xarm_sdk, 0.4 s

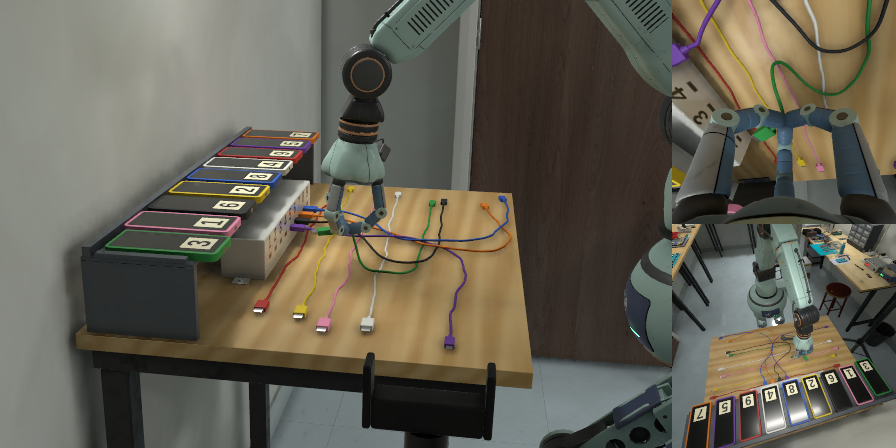R 497 84 61, 10 1 -99, -61 79 -6, 0, tips 0 -8 133, 8 4 133, -7 5 133. Base. Camera 321 1302 474, 15 -94 -31, -99 -16 1
arm.set_servo_cartesian([497.1, 84.1, 60.9, -176.6, 4.9, -142.0])
arm.set_gripper_position(3)
arm.move_thumb(0.0, -7.6, 133.0)
arm.move_index(7.7, 4.3, 132.7)
arm.move_middle(-6.6, 5.1, 133.5)
base.move(0.0, 0.0, 0.0)

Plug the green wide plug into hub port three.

arm.set_servo_cartesian([522.9, 32.8, 39.6, -176.1, 4.9, -143.5])
arm.set_gripper_position(0)
arm.move_thumb(0.0, 0.9, 126.5)
arm.move_index(-2.3, -1.7, 124.7)
arm.move_middle(4.5, -3.0, 124.0)
base.move(0.3, 0.0, 0.0)
